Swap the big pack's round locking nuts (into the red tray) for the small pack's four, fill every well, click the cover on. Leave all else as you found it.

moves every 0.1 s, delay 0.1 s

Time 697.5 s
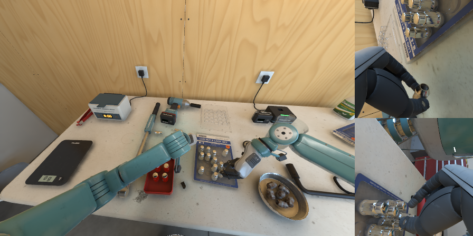C544 R543609303456585528438494421014t515527624i515568625m506545565e619566255 L503618337464574556409487460007t516469624i516440625m507456564e434600279 E506543

R486457516485503504500t500497500m500498506 L507492484511516501500t502485495i503516494m500499498
R483463520482504505500e481493532 L507492484511516501500
R482469521482505504500m500500503 L508492483512516501500
R482476521482505504500m500500502 L508492483512516499500
R481482521481505505500m500500502 L507492484511516498500
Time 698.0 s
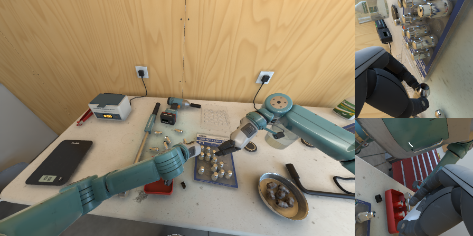C544 R534590313451587505434467432017t515525624i515569625m506543571e609564271 L508613329484559579401492487007t516469624i517440625m507455562e424601277 E506543

R482487521481505505500m500500502 L506491485512515498500
R482492521482505504500m500500502 L507492484512515498500
R482500520482505504500m500501502 L507492484511516497500
R483508519483505504500 L506492485511516496500
R487518515487504503500 L506492485511515495500
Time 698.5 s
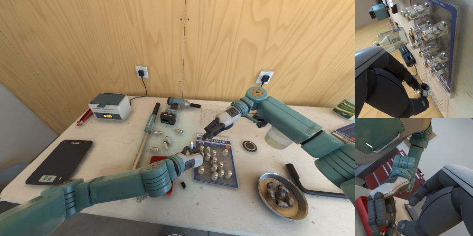C544 R524588323443580480433441455017t515524624i515569625m507543574e593566283 L512608321512540591401496514006t516469624i517440625m507455562e414599274 E506543

R491523509492502502500 L507492486511515495500
R496517504496501501500 L506493488509513496500
L504495492506509496500
L502498496503505498500
hold
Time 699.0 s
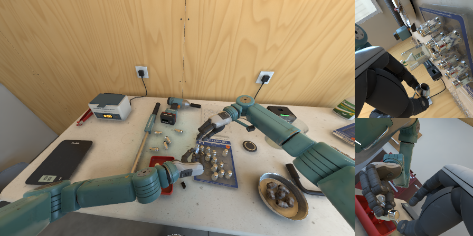C544 R522594325441577475434436461017t515524624i515569625m507544574e587569284 L516604316532527591405500533006t516469624i517440625m507455562e407598273 E506543

L500500500
hold
R500501500
R499504498500501501500 Lt503485495i501515494
R497507496500502502500e507505494
R496510493500503503500e508507493
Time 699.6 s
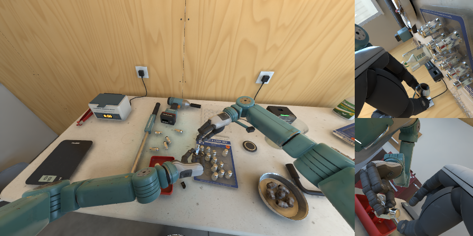C544 R521596324440576476434436462017t515524624i515569625m507544574e589570283 L516604315532526591406500533006t517469624i516440625m507455562e407598273 E506543

R495512492t501503500i500497500
R495510493500501502500t501505500i500495500
R496507496500501501500i500495500
R498503498t500504500i500495500
Rt500504500i501495500
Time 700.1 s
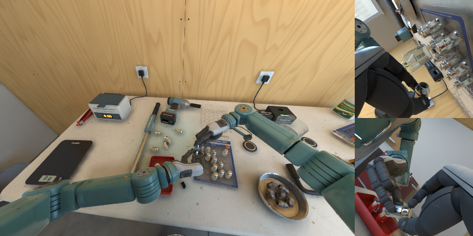C544 R519600321437574477435434464009t515529624i515564625m507544574e590573281 L516604316532526591406500533006t518468624i516440625m507455562e407598273 E506543

Rt500504500i501495500 Lt500486496
Rt500504500i501494500
Rt500504500i499500500
Rt500503499i500496498
Rt500509497i501489496m500500498
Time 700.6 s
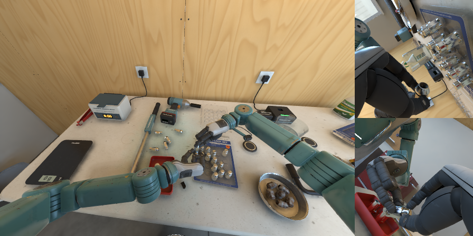C544 R519600321437574477435434464005t515533625i515561626m507544574e590573281 L516604316532526591406500533007t518469624i516440625m507455562e407598273 E506543

Rt501515495i503483494m500500497
Rt501516494i503483494m500500497 Lt500489497i502512496
R500499500i503483494m500500497 L500498500t500496499i500504499
R500498500m500500497 L500497500t500501500i500499500
R500498500m500500497 Lt500501500i500499500
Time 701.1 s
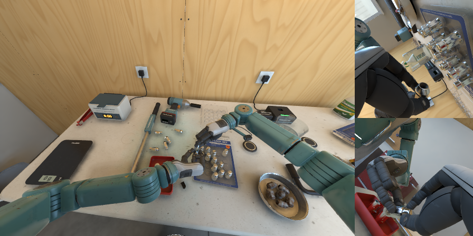C544 R519600321437574477434434464003t516534624i516559625m507544570e590573281 L516604316532526591406500533007t517469624i515439625m507455562e407597273 E506543

R500499501m500500497 L500499499t500502500i500499500
R501498502 L498498495t500502500i500498500
R502496503t502516495m500500497 L496497491t500506500i500493500m500500502
R506495504502500499500 L493498488499498500500t499506500i500492500
R510495502505501497500i502485494m500500497 L489499489497496500500t498501500i499497500m500501505
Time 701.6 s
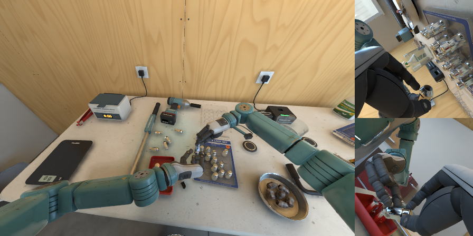C544 R520598323438575478434435463003t515533624i516558625m507544566e590572281 L514603312531527591405500532017t517475624i515432625m507455564e406598271 E506543

R516499497510502495500 L485503497493492499500t498500500i499499500m500500506
R521503491514503493500 L483507507489489499500m500500506e497502495
R524506487516503492500t503517494m500501498 L481510515487486500500i500499500e499500499
R525507486517503492500 L480511517487486500500
R525507486517503492500 L480511517486486500500m499500502
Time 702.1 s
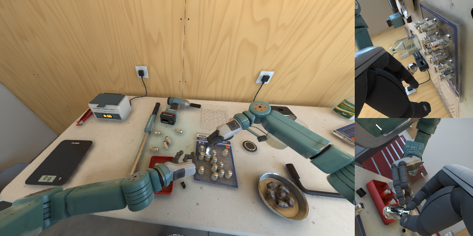C544 R531600319448585502425455453003t515533624i516558625m507545563e606570271 L504607316513544589401505512018t515475624i515430626m507455571e404599268 E506543

R525507486517503492500 L480511518486485500500
R525508486517503492500e529488469 L480511518486485500500m500500502
R525508485517503491500 L480512517486485499500
R524508485516503491500 L480511518487486499500m500500501
R523508487515503492500 L480511518487486500500m500501501
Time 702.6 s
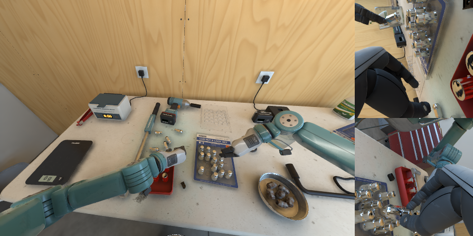C544 R544604313461587530417481447003t515533624i516558625m507545562e618565257 L493613324493564577401506486018t515475624i515430626m506455573e405599269 E506543

R518507490512502494500 L480511519487486500500
R512504493508501496500 L481511518487486500500m500501501
R506502497504501498500 L484508514489489500500
L489505510493492500500
L495503505497496500500
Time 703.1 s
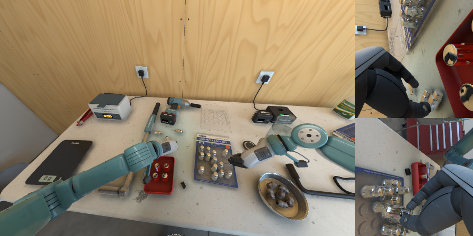C544 R551607310470584545414497448003t515533624i516558625m507545562e625561246 L482619333477579556408500462017t515475624i515430626m506457574e406598272 E506543

hold
L500500500
L500500500500500500500
R500501500 L500501500
R501505499501500501500 L501507500501503501500
R501511498502500501500 L502514500503506501500
R501518498502501501500 L502518502503506501500
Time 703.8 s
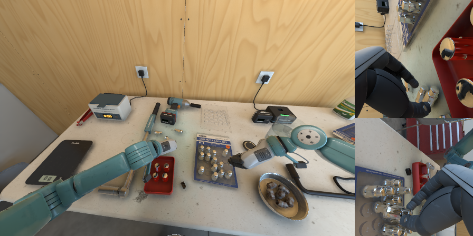C544 R551609310469583546414497448003t515533624i516558625m507545562e625561245 L483623333478579558406500465017t515475624i515430626m506457574e405598271 E506543

R500524498502501501500 L501518504503505501500t500498501i500504500
R500523499 L500514505t500496501i500506500
R500519500 L499509504t500496500i500506500
R500512500 L499505502t500494500i501506500
R500507500 Lt500494500i501506500
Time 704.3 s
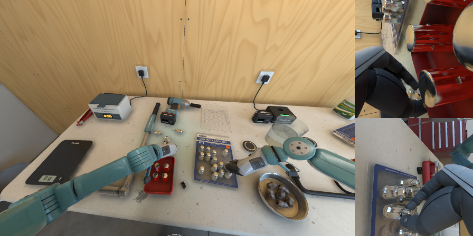C544 R551619309468582548414497449003t515533624i516558625m507545562e624565244 L483629335480577561405500469010t515471625i515436626m506457574e404598270 E506543

Lt500495500i501506500
Lt500494500i500507500
Lt500496498i500505498
Lt501489497i502511496m500500498
Lt501487496i502513495m500500497
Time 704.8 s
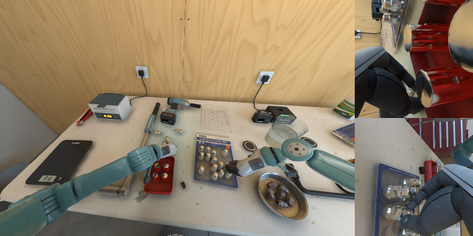C544 R551620309469582548414497449003t515533624i516558625m507545562e624566244 L483629335480577561405500469004t515468625i516441626m506457574e404598269 E506543

Lt501492497i501507497m500500497
Rt503513496i502489496 L500499500m500500497
R500501500t501504499i501496499 L500493500i501507498m500500497
Rt500499500i500501500 L501486500499500500500t501492498m500500497
Rt500499500 L505484498494500498500
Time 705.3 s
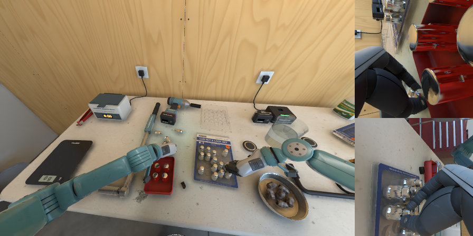C544 R552620309468582548414497449005t514532624i516559625m507545562e624566244 L483626335480577560405500469004t515467624i516440625m506456569e404597271 E506543

Rt500498500i499502500 L511484496489500496500m500500497
R500495500t500498500i499502500 L515486494485500494500
R500489500t501496500i500505500m500500502 L517489494482500493500t500491497i501508497m500500497
R500485501t501496500i500505500 L517491494481500493500t501489497i502510497m500500497
R500486500m500499507 L517491494481500493500t501488496i502511496
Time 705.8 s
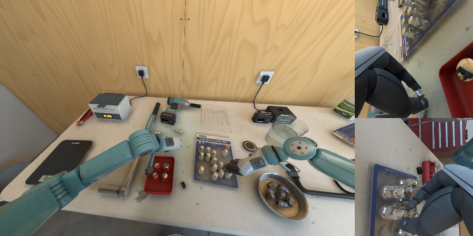C544 R552617309469582548414497449012t515528624i516564625m507545564e624564243 L491620331489593536405501469004t515467624i516441625m507456565e410595279 E506543

R500491500t500499500m500497506 L517491493481500493500t501486496i502513496m500499498
Rm499499507 L517492494482499493500t501484495i502515494
Rm499500505 L517492494482499494500t501483495i502516494
L517492494481500494500i503516494
Rm500500502 L517493494481500493500
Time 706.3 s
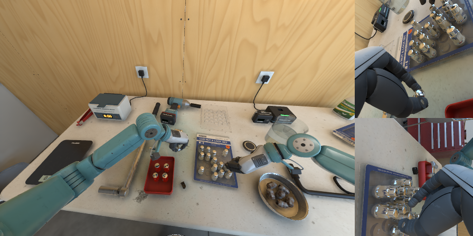C544 R552614309469582548414497449013t515527624i516566625m506543573e625564243 L500616326501600502405502468004t515467624i516441625m507455563e419593285 E506543

L517493494482500492500t502483494
Rm500500501 L516493494482500493500
L517493494482500493500
L517494493482500493500
L517494493482500493500
